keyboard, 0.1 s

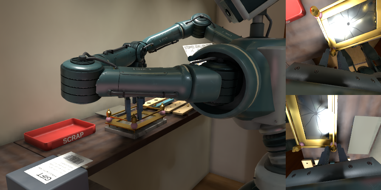R -22 267 1035, 0 100 0, -92 0 40, 26. L -33 267 828, 0 100 1, 94 0 33, 26. Base. Camera 1191, 0 23 97, 100 2 0

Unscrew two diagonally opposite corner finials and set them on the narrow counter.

R> q1 x17 L> q1 x17
